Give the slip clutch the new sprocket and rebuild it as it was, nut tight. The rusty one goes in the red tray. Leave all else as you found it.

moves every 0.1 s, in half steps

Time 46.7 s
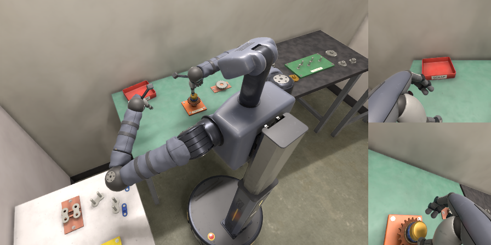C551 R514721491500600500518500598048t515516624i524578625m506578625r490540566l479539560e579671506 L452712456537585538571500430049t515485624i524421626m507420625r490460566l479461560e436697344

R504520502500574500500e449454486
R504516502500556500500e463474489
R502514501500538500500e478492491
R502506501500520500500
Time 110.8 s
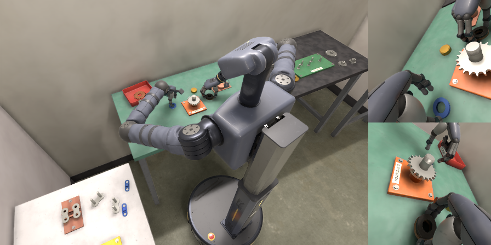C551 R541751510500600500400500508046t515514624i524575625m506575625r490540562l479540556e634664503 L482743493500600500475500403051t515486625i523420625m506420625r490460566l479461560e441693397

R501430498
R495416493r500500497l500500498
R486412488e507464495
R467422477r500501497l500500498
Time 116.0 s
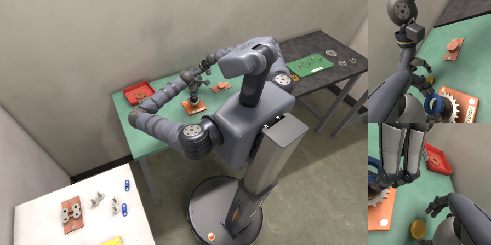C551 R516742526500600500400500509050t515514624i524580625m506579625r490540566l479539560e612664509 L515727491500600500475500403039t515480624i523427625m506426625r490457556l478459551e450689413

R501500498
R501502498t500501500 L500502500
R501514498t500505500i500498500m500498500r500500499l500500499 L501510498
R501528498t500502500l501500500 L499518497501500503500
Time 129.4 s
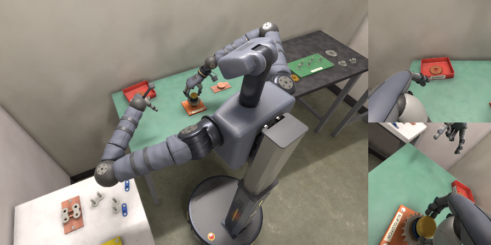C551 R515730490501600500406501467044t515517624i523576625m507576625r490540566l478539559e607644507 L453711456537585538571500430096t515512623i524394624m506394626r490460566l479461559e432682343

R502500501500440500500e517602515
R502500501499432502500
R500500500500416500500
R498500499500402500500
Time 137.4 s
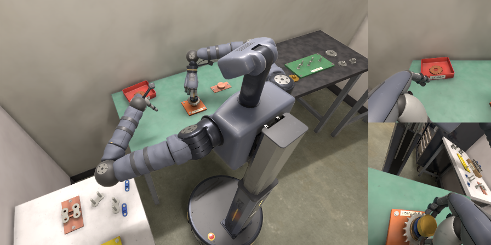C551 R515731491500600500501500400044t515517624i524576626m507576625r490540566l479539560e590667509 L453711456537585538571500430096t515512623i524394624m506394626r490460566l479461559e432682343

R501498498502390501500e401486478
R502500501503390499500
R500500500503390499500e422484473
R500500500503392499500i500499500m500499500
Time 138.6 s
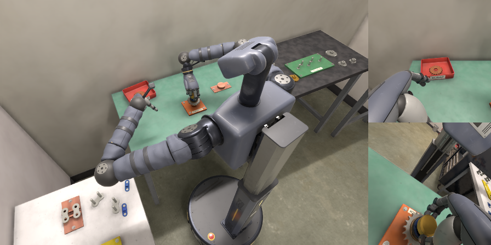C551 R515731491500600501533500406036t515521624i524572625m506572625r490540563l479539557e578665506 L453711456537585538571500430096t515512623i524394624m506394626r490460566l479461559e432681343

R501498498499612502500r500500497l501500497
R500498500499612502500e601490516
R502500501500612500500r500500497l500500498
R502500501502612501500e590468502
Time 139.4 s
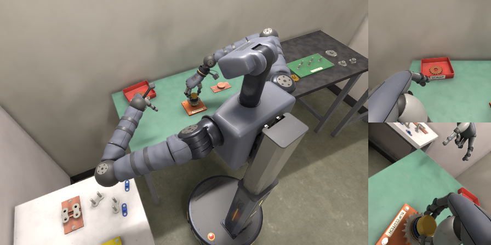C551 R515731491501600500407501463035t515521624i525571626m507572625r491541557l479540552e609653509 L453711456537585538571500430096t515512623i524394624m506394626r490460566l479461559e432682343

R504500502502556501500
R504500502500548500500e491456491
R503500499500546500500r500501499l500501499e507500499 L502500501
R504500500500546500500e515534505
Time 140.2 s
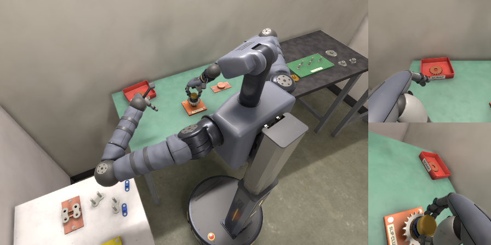C551 R515731491501600499413501549035t515521624i524571625m507572625r490542556l478542551e608653509 L453711456537585538571500430096t515512623i524394624m506394626r490460566l479461559e432681343

R502500501500602500500
R502500501500610500500e405520498 L500500500
R502500501500612500500
R502500501501612498500e398520485
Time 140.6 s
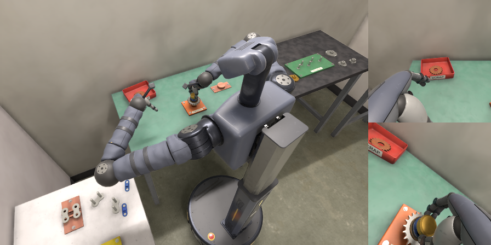C551 R515731491499600499475501597035t515521624i524571625m506571625r490542556l478542551e590658509 L453711456537585538571500430096t515512623i524394624m506394626r490460566l479461559e432681343

R502500501501612498500m500491497r500501500e403518479
R502500501501612498500t501509499i499495499m500496499e412506475
R503500499501612498500t501500500i500501500m500501500r500499500
R503500499501554498500t500499500i500502500m500502500r500499500
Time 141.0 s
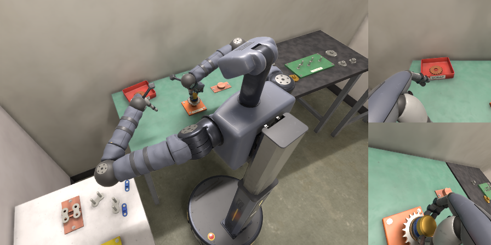C551 R515731491500600500551500586038t515520625i525572625m507573625r490542556l478542551e572662504 L453711456537585538571500430096t515512623i524394624m506394626r490460566l479461559e432681343

R502500501500466500500t500498500i500503500m500503500e517482506
R502500501500410500500t500496500i500503500m500503500
R503498499500392500500
R502500501500390500500i500502500e584468519
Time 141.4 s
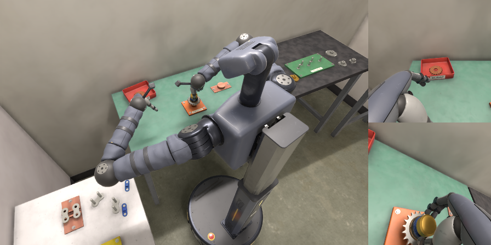C551 R515731491501600499490501599044t515516625i525575625m507576625r490542556l478542551e579658506 L453711456537585538571500430096t515512623i524394624m506394626r490460566l479461559e432681343

R499500502499390502500t499500500r500499504l500499501
R500498500499390502500t500501500i499501500l501498505e603476513
R503498499499390502500r500499507l500498504
R503498499501394503500t500501500l500498506
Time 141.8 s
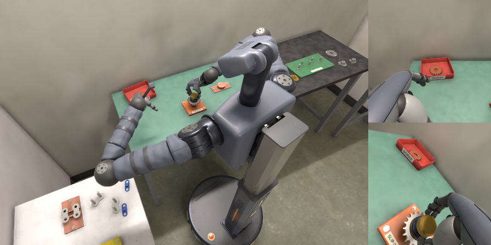C551 R515731491501600499427501569044t515517625i524576625m507576625r490541560l479540554e600652509 L453711456537585538571500430096t515512623i524394624m506394626r490460566l479461559e432681343

R503500499499402502500r500500504l500499504e563474493
R499500502499414502500l501499504
R497498501499434502500r500500502
R498496499499452502500e489456490
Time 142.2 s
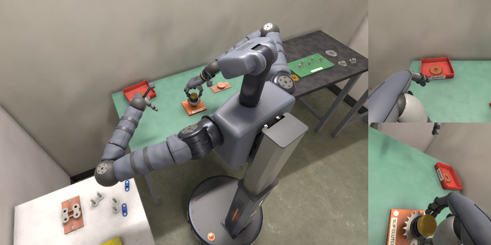C551 R515731491501600500400501509044t515517625i524577625m507576625r490540565l479539559e608646508 L453711456537585538571500430096t515512623i524394624m506394626r490460566l479461559e432682343

R500498500500460500500
R501500503500462500500e483476494
R499500502500460500500r500500501e504516504
R498500499500454500500e524562514
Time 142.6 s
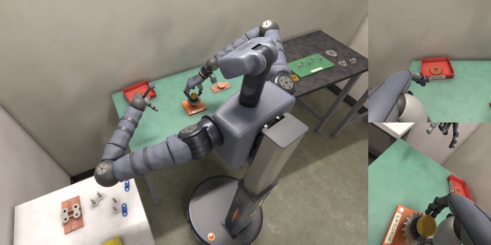C551 R515731491501600500401501483044t515517625i524577625m507576625r490540566l479539559e606641507 L453711456537585538571500430096t515512623i524394624m506394626r490460566l479461559e432681343

R502500501500448500500
R504502502500444500500
R501500498499440502500
R499500497500424500500
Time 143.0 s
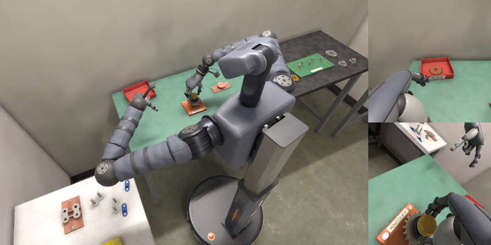C551 R516731491500600500420500440044t515517625i524577625m507576625r490540566l479539559e608656509 L453711456537585538571500430096t515512623i524394624m506394626r490460566l479461559e432682343

R498500499500406500500e446546505
R500500500500396500500
R500500500500392500500e409520495
R500502500500390500500
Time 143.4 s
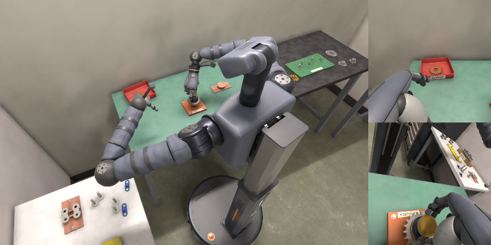C551 R515731491500600500484500401044t515517625i524577625m507576625r490540566l479539559e594664509 L453711456537585538571500430096t515512623i524394624m506394626r490460566l479461559e432681343

R500500500500390500500e400502482
R501500498503390499500
R500500500503390499500
R502500501503390499500e424490474
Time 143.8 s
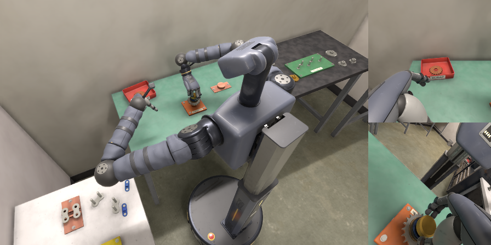C551 R515731490499600499561499421044t515517625i524577625m507576625r490540566l479539559e574666505 L453711456537585538571500430096t515512623i524394624m506394626r490460566l479461559e432681343

R501500503503392499500t500503500i500497500m500497500
R501498503503416499500t500506500i500495500m500495500
R502500501503448499500i500495500m500495500e477484489
R502500501503474499500t499501500i500499500m500499500
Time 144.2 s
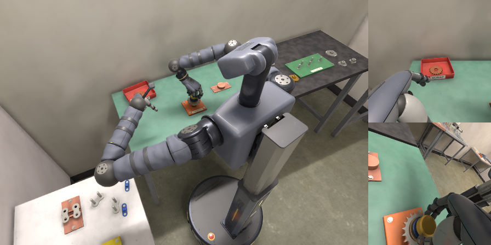C551 R515731491500600499593500463038t516519625i524573626m507572626r490540566l479539559e565663501 L453711456537585538571500430096t515512623i524394624m506394626r490460566l479461559e432682343

Rt499508498i500498499m500498499r500500499l500501499
Rt500516497i499494499m500494498r500500497l500500498
Rt501522495i499491498m499492497l501500497
Rt501520495r500500497l501500497
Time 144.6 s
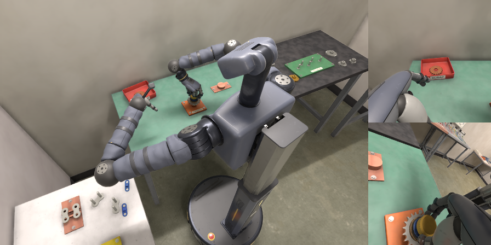C551 R515731491500600500593500464036t516521624i523572625m506572625r491540564l479539557e564662500 L453711456537585538571500430096t515512623i524394624m506394626r490460566l479461559e432682343

Rt501521495i499490498m500490497r500500497
Rl500500497
R502500501500528500500r499500497
R502500501502572501500l500500498
R502500501501602503500r500500497l500501498e550512525
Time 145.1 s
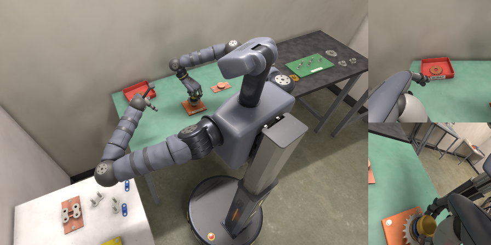C551 R515731491500600501582500442035t516521624i524571625m507572625r490540560l479539554e567664502 L453711456537585538571500430096t515512623i524394624m506394626r490460566l479461559e432682343

R502500501499612502500
R502500501500612500500e582506527
R500500500500612500500r500501498l500501499
R500500500499612502500e600494523
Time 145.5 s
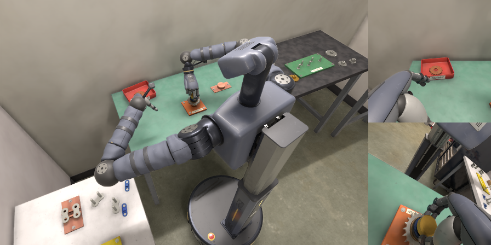C551 R515731491501600501513501401035t515521624i524571625m507572625r491540558l479540552e583665507 L453711456537585538571500430096t515512623i524394624m506394626r490460566l479461559e432681343

R502500501499612502500
R502500501500612500500t503521495r499501499l500501499e603482508
R502500501502612501500
R500500500501600503500e566454497
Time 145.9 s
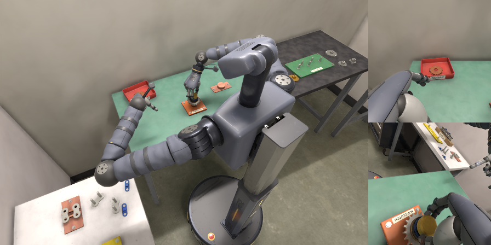C551 R515731491501600500435501424035t515521624i524571625m507572625r490542556l478541551e604662510 L453711456537585538571500430096t515512623i524394624m506394626r490460566l479461559e432682343

R502500501501580503500r500502499
R501500503500568500500e515436492
R499500502500562500500
R502500501502554501500
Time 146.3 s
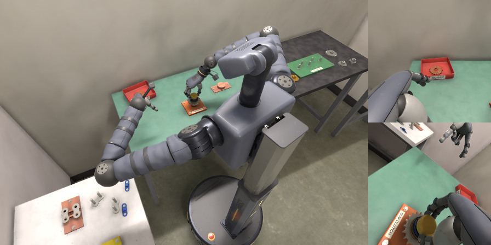C551 R515731491500600500405500469035t516521625i524571625m507572625r490543556l478542551e608648508 L453711456537585538571500430096t515512623i524394624m506394626r490460566l479461559e432682343

R502500501500546500500e481448488
R502500501499542497500e496478496
R503500499501542498500
R502502501500546500500
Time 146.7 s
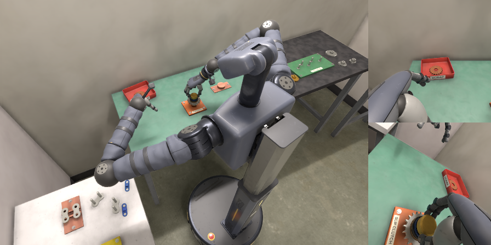C551 R515731491501600500400501500035t516522624i524572625m507572625r490543556l478542551e607642507 L453711456537585538571500430096t515512623i524394624m506394626r490460566l479461559e432682343

R502502501500560500500
R502500501500576500500
R502500501500590500500e467536508
R500502500501602498500
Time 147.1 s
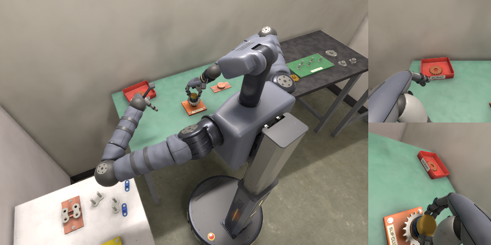C551 R515731491500600499414500551035t516522624i524572625m507572625r490543556l478542551e605651509 L453711456537585538571500430096t515512623i524394624m506394626r490460566l479461559e432682343

R500500500501610498500e407518499
R500500500500612500500
R501500503500612500500e396522484
R501500503501612498500
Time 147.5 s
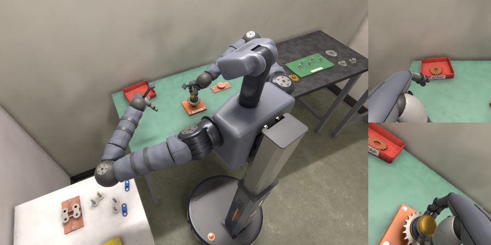C551 R515731491499600499478500598035t516521625i524571625m507572625r490543556l478542551e585656508 L453711456537585538571500430096t515512623i524394624m506394626r490460566l479461559e432682343

R502500501501614498500t501513498i499494499m499494499e411524476
R502500501498614499500t500503500i500499500m500499500e425520476 Le500494500
R502500501498578499500t500499500i500502500m500502500
R502502501500492500500t500498500i500503500m501503500
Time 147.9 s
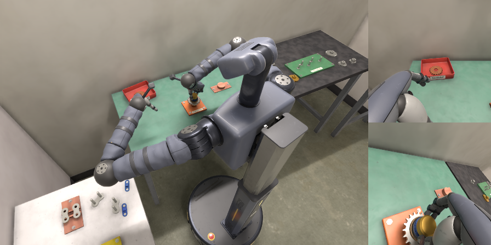C551 R515731491500600500547501588037t516520625i524572625m506572625r490543556l478542551e571661503 L453711456537585538571500430096t515512623i524394624m506394626r490460566l479461559e432681343

R502502501500422500500t501497500i500504500m500504500
R503498499500394500500e561464517
R503500499500390500500m500501500
R500500500500390500500t499499500r500499502l500499501e591470518
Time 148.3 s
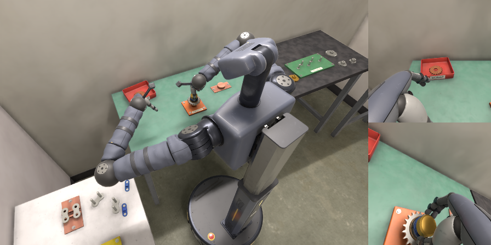C551 R515731491500600500486500599044t517517625i524576625m507576625r490543556l478542551e582655507 L453711456537585538571500430096t515512623i524394624m506394626r490460566l479461559e432682343

R500498500500390500500t499500499r500498506l501498506
R501498498499390502500r500498504l500499504e603482508
R503500499499392502500r500497504l500499503
R502500501499398502500t499500500m499500500r500498504l500500502e567472495
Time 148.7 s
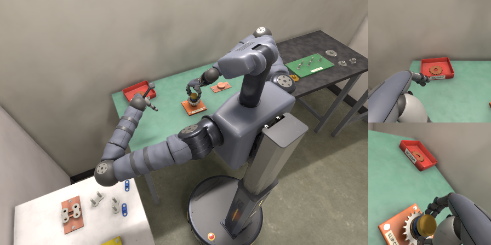C551 R515731491501600500425501566044t516517624i524576625m507576625r490541560l478540555e602651509 L453711456537585538571500430096t515512623i524394624m506394626r490460566l479461559e432681343

R500500500499408502500
R498498499499430502500
R498498499499452502500r500500502l501500502
R500498500500462500500
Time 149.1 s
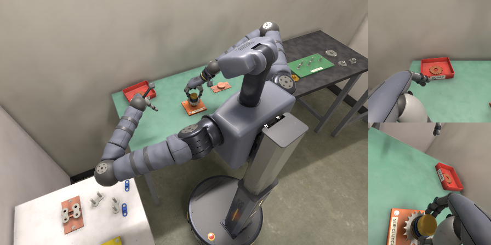C551 R515731490500600500400500508044t515517624i524576625m506576625r490539564l478540557e606643507 L453711456537585538571500430096t515512623i524394624m506394626r490460566l479461559e432681343

R499498502500464500500r500501501l500500502
R499498502500466500500r500501501e484476492
R499500502500466500500
R500502500500458500500l501499501e535574519
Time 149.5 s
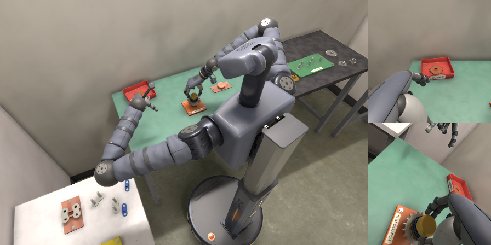C551 R515731491500600500401501485044t515517624i524576625m506576625r490540566l478540559e604639506 L453711456537585538571500430096t515512623i524394624m506394626r490460566l479461559e432681343

R502500501500448500500
R504500502500444500500
R500500500499438502500
R499500497500420500500
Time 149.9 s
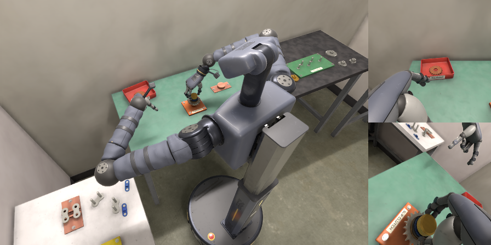C551 R515731491500600500414501450044t515517624i524576625m506576625r490540566l479539560e608656509 L454711456537585538571500430096t515512623i524394624m506394626r490460566l479461559e432681343

R499500497500402500500e440544504
R500500500500392500500
R500500500500390500500e407520494
R500500500500390500500
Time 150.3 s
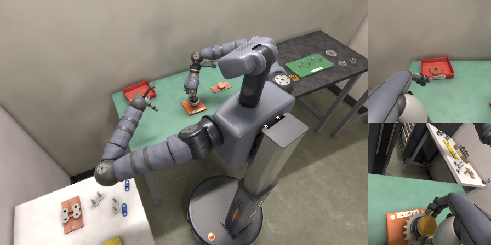C551 R515731491500600500468500405044t515517624i524576625m506576625r490540566l479539560e593664509 L453711456537585538571500430096t515512623i524394624m506394626r490460566l479461559e432681343

R500500500501390498500e401504480
R500502500503390499500
R500500500503390499500e415492474
R502502501503390499500
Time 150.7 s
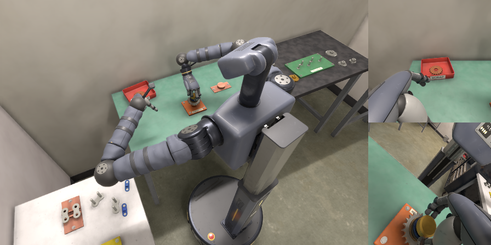C551 R515731490499600499556499417044t515517624i524576625m506576625r490540566l479539560e573665504 L453711456537585538571500430096t515512623i524394624m506394626r490460566l479461559e432681343

R501500503503396499500t500504500i500496500m500496500e439484474
R501500503503422499500t500505500i500495500m500495500
R501498503503452499500i500495500
R502500501503478499500t500502500i500499500m501500500
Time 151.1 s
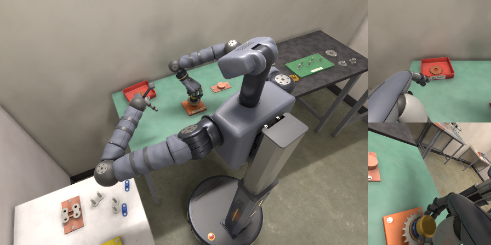C551 R515731491500600499592500462038t516519625i524572626m506572625r490540566l479539560e565662501 L453711456537585538571500430096t515512623i524394624m506394626r490460566l479461559e432681343

Rt500509498i499497499m500497499r500500498l500501498
Rt500517496i499493498m500494497r500500497l500500497
Rt501520495i499492498m500492497
Rt501521495i499490498m500491497r500500497l501500497
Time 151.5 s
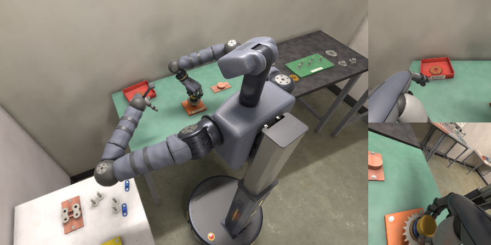C551 R515731491500600500593500464035t516521624i524571625m506572625r490540563l479539557e564662500 L453711456537585538571500430096t515512623i524394624m506394626r490460566l479461559e432681343

Rr500500497
Rt501520496l501501498
Ri499491498r500500497l500500498
hold
Rt501520495r500501497l500500498
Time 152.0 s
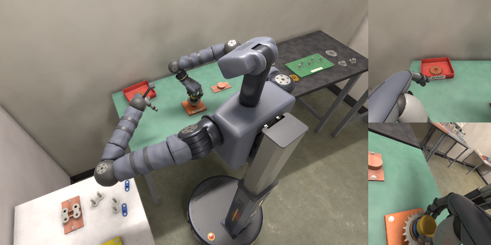C551 R515731491500600500593500464035t516521624i524571625m506571625r490540560l479540554e564662501 L453711456537585538571500430096t515512623i524394624m506394626r490460566l479461559e432681343

hold
R502500501500512500500t502527492i499487497m500488496
R502500501500554500500t504541484i498480494m499481493r499501499l500501499e521506512
R502500501500594500500t505544481i497478493m499479492
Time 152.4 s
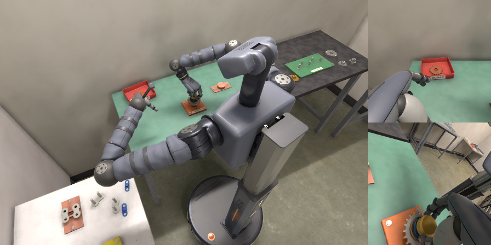C551 R515731491500600500581500441034t515522624i525570625m506571625r490541557l479540552e566663501 L453711456537585538571500430096t515512623i524394624m506394626r490460566l479461559e432681343

R502500501499610502500t506545480i497477493m499478491r499501499l500501499e560510527
R502500501499602502500t506544481i497478493m500478492r500501499l500501499
R503500499500576500500t506542482m500479492
R503500499500552500500t506539485i496481494m500480493r500501499l500501499
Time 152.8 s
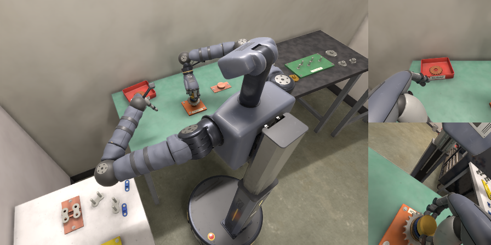C551 R515731491500600501529500404034t513522624i525570625m506571625r490542557l478541551e578665506 L453711456537585538571500430096t515512623i524394624m506394626r490460566l479461559e432681343

R500500500500540500500t506534488i497483495m499483494r500501499e533494510
R500500500499538502500t506530490i497486496m500485495
R502500501499538502500t505526492i498487497m500487496
R502500501500546500500t504525493i498488497m500488496
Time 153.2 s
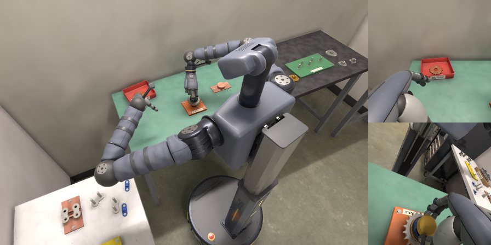C551 R515731491500600500500500400034t515522624i524571625m506571625r490543556l478542551e586665508 L453711456537585538571500430096t515512623i524394624m506394626r490460566l479461559e432681343

R502500501500572500500e564494511
R502500501500598500500t504527492i498486497m500486496
R502502501502610501500t504529491i498485496m500486495e594472504
R502500501500608500500t504533489i497483495m500484494
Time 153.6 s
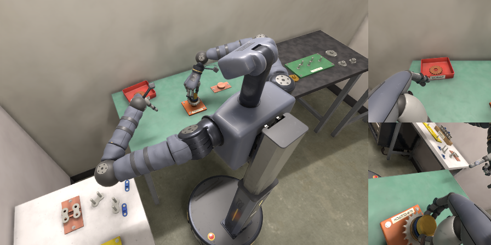C551 R515731491501600501434501425034t515522624i524571625m506571625r490543556l478542551e601662510 L453711456537585538571500430096t515512623i524394624m506394626r490460566l479461559e432681343

R502500501499590502500t504534488i497482495m500483494e549448495
R502502501500572500500t505535488m500482494
R502502501502564501500i498481495e499420488
R502500501502556501500
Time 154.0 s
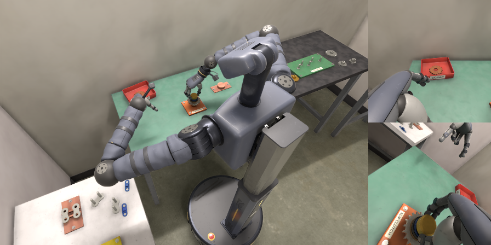C551 R515731491500600500405500469034t516522624i525571625m506571625r490543556l478542551e608649508 L453711456537585538571500430096t515512623i524394624m506394626r490460566l479461559e432681343

R502500501500546500500t504534488i497482495m499483494e475428483
R503502499501538498500t504532489i497483495e479454488
R503502499501536498500t503531490i497484496m499485495e497486496
R503502499498536499500t503530491e514528507
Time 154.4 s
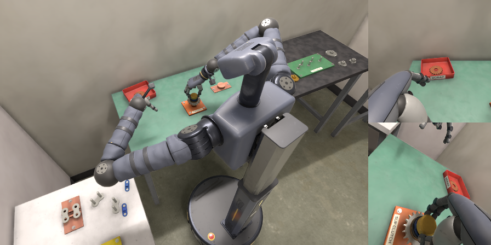C551 R515731491500600500400500497034t516522624i524571625m505571625r490543556l478542551e604639506 L453711456537585538571500430096t515512623i524394624m506394626r490460566l479461559e432681343

R503502499498538499500t503529491e527554513
R501502498500558500500i498484496e525584517
R501502498501584498500e512600517
R502502501500602500500
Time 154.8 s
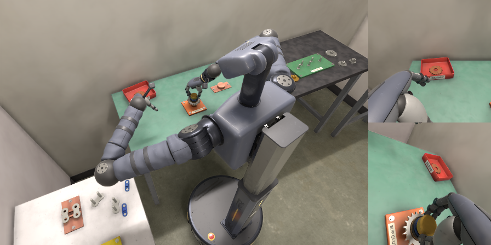C551 R515731491500600500407500536034t515522624i524571625m505571625r490543556l478542551e609654509 L453711456537585538571500430096t515512623i524394624m506394626r490460566l479461559e432681343

R502502501500610500500
R500502500501612498500e404526500
R500502500501614498500e390516493 Le501500498
R502500501501614498500e389510485 Le501494498
